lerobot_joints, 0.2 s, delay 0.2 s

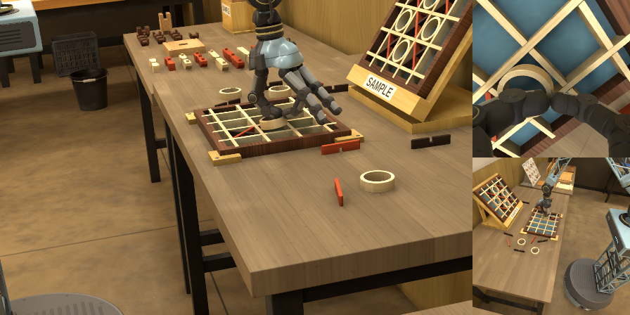R joints 30 48 5 106 -17 21 38, 654 -301 53, 7 -8 -99, 65 -75 10, 0, tips 0 -14 159, 30 114 166, 0 9 160, -30 107 169. Torso joints 624. Camera 141 -1736 508, 25 91 -34, 95 -30 -9
{"j1.pos": 29.6, "j2.pos": 48.2, "j3.pos": 4.8, "j4.pos": 106.1, "j5.pos": -16.7, "j6.pos": 21.0, "j7.pos": 37.8, "grip.pos": 0, "thumb_x.pos": 0.0, "thumb_y.pos": -14.0, "thumb_z.pos": 158.6, "index_x.pos": 30.3, "index_y.pos": 114.3, "index_z.pos": 165.8, "middle_x.pos": 0.0, "middle_y.pos": 9.2, "middle_z.pos": 160.4, "ring_x.pos": -30.3, "ring_y.pos": 107.5, "ring_z.pos": 169.3, "t1.pos": 623.9}

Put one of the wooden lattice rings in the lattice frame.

{"j1.pos": 29.5, "j2.pos": 49.2, "j3.pos": 4.7, "j4.pos": 105.8, "j5.pos": -16.7, "j6.pos": 20.6, "j7.pos": 37.8, "grip.pos": 0, "thumb_x.pos": 0.0, "thumb_y.pos": -11.7, "thumb_z.pos": 156.7, "index_x.pos": 30.3, "index_y.pos": 115.3, "index_z.pos": 165.3, "middle_x.pos": 0.0, "middle_y.pos": 5.1, "middle_z.pos": 158.0, "ring_x.pos": -30.3, "ring_y.pos": 108.2, "ring_z.pos": 168.8, "t1.pos": 623.9}
